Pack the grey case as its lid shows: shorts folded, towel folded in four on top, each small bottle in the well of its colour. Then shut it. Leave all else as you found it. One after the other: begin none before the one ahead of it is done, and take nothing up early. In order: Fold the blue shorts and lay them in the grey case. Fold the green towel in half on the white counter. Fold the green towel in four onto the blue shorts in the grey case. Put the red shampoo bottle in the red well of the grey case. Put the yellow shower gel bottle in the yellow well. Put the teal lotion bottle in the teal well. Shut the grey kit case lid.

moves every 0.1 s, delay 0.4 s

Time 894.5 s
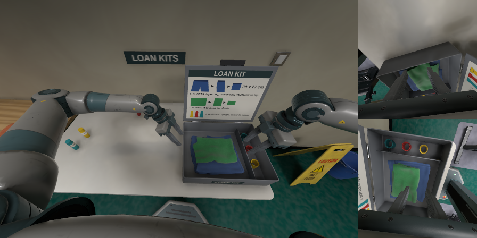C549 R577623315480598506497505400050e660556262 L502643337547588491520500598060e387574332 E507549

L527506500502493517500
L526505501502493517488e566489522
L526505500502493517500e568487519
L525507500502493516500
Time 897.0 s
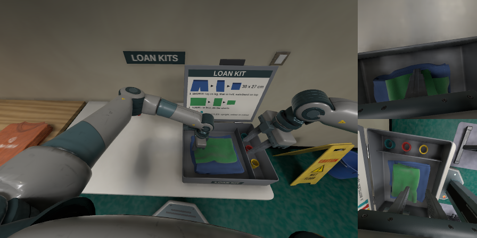C549 R577623315480598506497505400050e660556262 L523674337488599501503500600000e450581345 E507549

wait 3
L499501499
hold
hold
L499500499
hold
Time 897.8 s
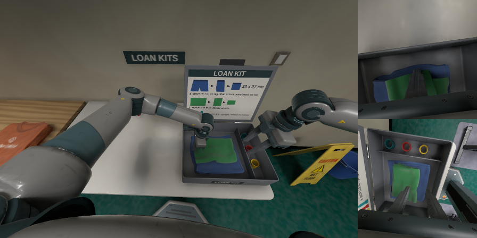C549 R577623315480598506497505400050e660556262 L523674338488599501503500600000e450581345 E507549

hold
L499501499
hold
L499501499
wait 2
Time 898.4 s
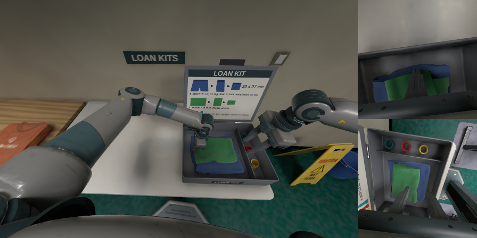C549 R577623315480598506497505400050e660556262 L523675338488599501503500600000e450582345 E507549

L499501499
hold
L499501499
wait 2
L499500502
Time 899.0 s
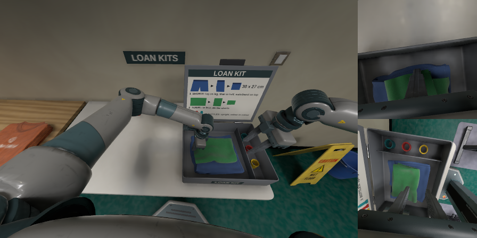C549 R577623315480598506497505400050e660556262 L523675338488599501503500600000e450582344 E507549

L499500504
L499500506
L499500507
L499500507
L499500507
